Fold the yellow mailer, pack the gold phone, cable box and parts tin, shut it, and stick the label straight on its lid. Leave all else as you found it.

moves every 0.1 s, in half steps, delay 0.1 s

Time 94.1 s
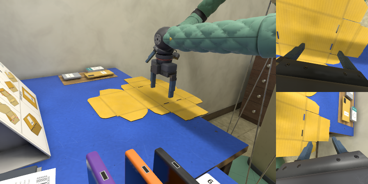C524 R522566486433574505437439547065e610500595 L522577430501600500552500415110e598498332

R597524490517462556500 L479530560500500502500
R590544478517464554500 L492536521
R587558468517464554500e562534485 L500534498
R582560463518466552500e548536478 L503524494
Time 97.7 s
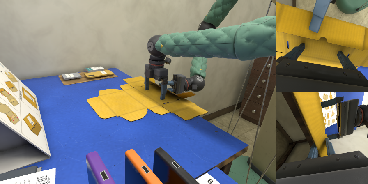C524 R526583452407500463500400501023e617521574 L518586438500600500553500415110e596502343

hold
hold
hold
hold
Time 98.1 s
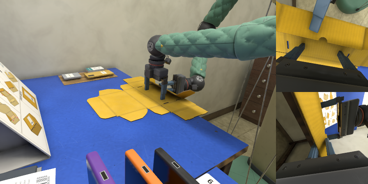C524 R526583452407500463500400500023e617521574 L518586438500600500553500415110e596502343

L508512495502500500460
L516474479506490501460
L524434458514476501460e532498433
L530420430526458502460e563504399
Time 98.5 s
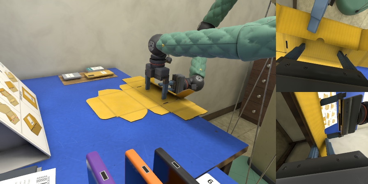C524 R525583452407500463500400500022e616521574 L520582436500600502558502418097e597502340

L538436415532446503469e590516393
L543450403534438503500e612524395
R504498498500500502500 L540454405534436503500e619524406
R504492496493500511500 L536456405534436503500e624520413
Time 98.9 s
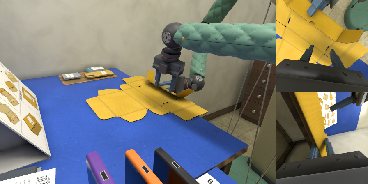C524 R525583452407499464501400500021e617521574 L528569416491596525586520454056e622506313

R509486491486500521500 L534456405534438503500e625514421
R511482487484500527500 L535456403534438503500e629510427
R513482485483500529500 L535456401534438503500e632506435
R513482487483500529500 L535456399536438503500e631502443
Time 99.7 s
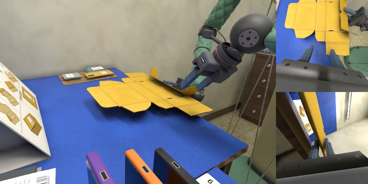C524 R529576447414460468534408521021e615527563 L540552378458579545588522543056e669507289

R513482487483500529500 L510500453553468471500
R516484481484500527500 L500512472555478465500
R525486472484502525500 L498516480555484463500
R532490457489502515500 L497516484558486461500
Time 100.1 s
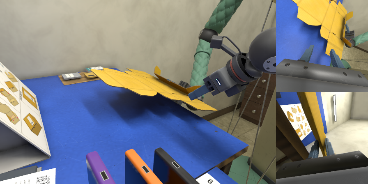C524 R532573443424441473552420531021e613531554 L542553368462567563576483563056e679506287

R537494447495500508500 L499516484558488461500
R539496445 L499514484555488463500
R539496441 L497512484558488461500
R537496441 L493512483558488461500
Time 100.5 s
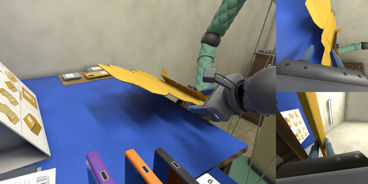C524 R541572430427436476556424533021e616537542 L541557364473542586556434550056e679513294

R533498449 L493514483555488463500
R523500466 L492514481558486461500
L491510485553488463500
L486508519534492477500
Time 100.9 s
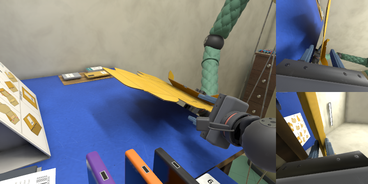C524 R545573422427436476556424533021e618539537 L539561359472512595530407521056e676520304

L481504559
L479504578
R502496502 L479502578
L477504578
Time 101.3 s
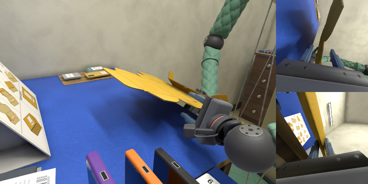C524 R545572423427436476556424533021e617539537 L535562373471508595527405516056e672525311

L480504572500500500460
L488502547500500500460
L496498518500500500460
L502496500500500500468
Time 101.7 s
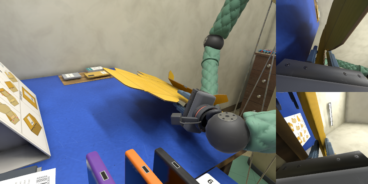C524 R545572423427436476556424533021e617539537 L531563383471508595527405516014e669527315

hold
hold
L502498502
hold
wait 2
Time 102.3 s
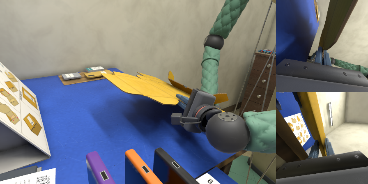C524 R545572423427436476556424533021e618539537 L532563383471508595527405516003e669527316

hold
L502496504
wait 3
R500498500500500500540
R500498500500500500540
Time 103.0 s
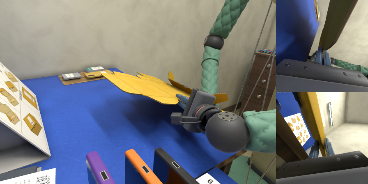C524 R545572423427436476556424534021e618539537 L532563383471508595527405516003e669527315

R502496502500500500540
R502496502500500500522
hold
R500498500
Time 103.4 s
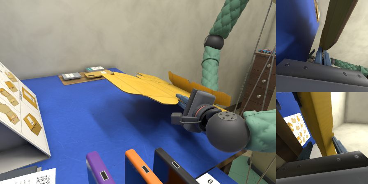C524 R546572423427436476556424534066e618539537 L532563383471508595527405516003e669527315

R521518508
R560552521
R565558532491498485480 L502496502500500500500
R527528538475496460500
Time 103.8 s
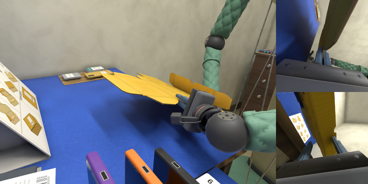C524 R551577424427436476556424534066e620540536 L532563383471508595527405516003e669527315

R487496539463496443500 L487500493495500508500
R478492540458494434500 L460508476486500519500
R479494536458494432500 L444512469481500528500
R479494536458494432500 L450514472479500532500
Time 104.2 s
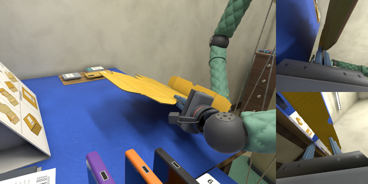C524 R551580433407466486520420556046e631537549 L527564380470511595535409522003e663527316

R483494535458494432500 L465514483479500534500
R487494533460494434500e506468569 L479510488479500534500
R489492531460494434500e496464570 L489510493479500534500
R489492529460494434500e486460569 L491512493479500534500
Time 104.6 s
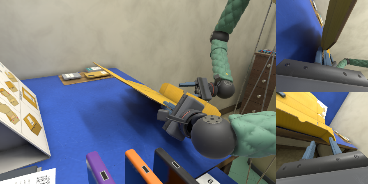C524 R547580440402510485482440578046e634530564 L520567376468517593555423533003e660527318

R491492529460494434500e476454570 L490514495479500534500
R492492527460494434500e458448571 L492512497479498534500
R492490525458492432500e441438573 L498512500479498534500
R494488526458492432500e425428574 L504512500479500536500
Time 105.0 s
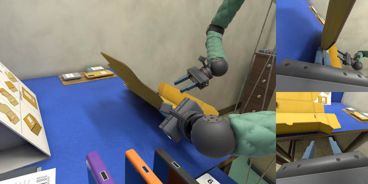C524 R546579445414544474461475589046e630523575 L518570375464522590569441542003e660528319

R496488526460494434500e413418571 L506512503479500536500
R496490526464498435500 L506514503479500534500
R494490522468504433500 L506510503481500532500
R490494519474510429500 L508510503481500532500
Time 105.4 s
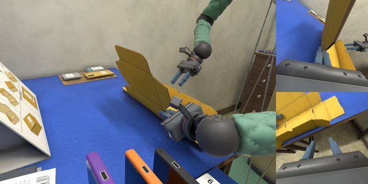C524 R545577450443568454457522587046e615507590 L518573375458526587580466549003e664530321

R488500517480518430500 L510510503481500532500
R484504517486522429500 L512512503479498534500e521510514
R487504513490524427500 L512506503483498531500
R485502513493526425500 L510502501490500517500
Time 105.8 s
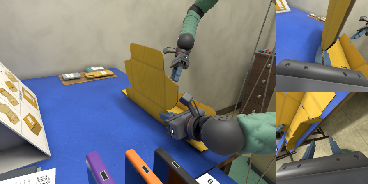C524 R542576454475581447487552584046e599494595 L519576376451528583585493552003e669532323

R487502513493528425500
R485500513491526425500
R485498511491526425500 L502498500
R485494509490526427500
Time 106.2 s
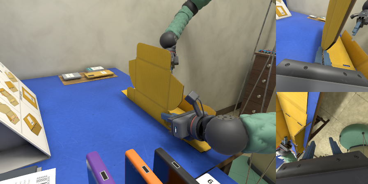C524 R539577456508581442532552579046e589489594 L520577377449527582585501552003e671532324

R485492509490526427500
R485492509491528425500
R483490507491528425500
R481490506490526427500
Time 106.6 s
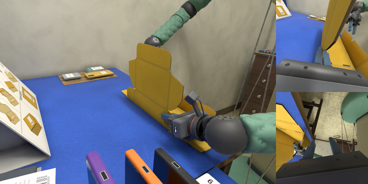C524 R535576459538562431573525563046e586494587 L520577377450527582585501552003e671532324

R484490505489522437500
R492494503495514465500
hold
R502496498500500500500
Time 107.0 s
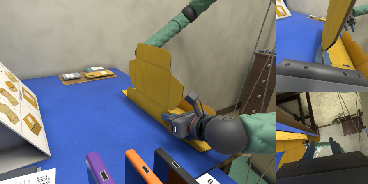C524 R531575460547542423585500552046e587499584 L520577377450528582585500552003e671532324

hold
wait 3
L502498498
L502498496
hold
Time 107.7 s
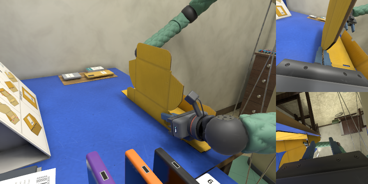C524 R531575460547542423585500552046e587499584 L520577377450527582585501552003e671532324

hold
hold
R511510485
R519522470
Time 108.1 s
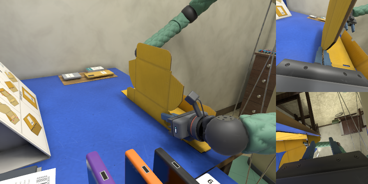C524 R532575459547542423585500552046e587499583 L520577376449527582585500552003e671532324

R526518458
R520508458
R491500465
R458498474
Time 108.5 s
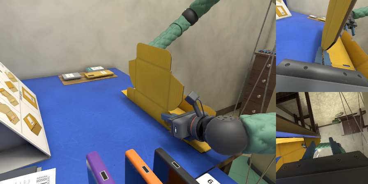C524 R535578451548542423585500552046e587503579 L520577376449527582585500552003e671532324

R440496475e458512450
R439496467e455512444
R450496451
R467496439
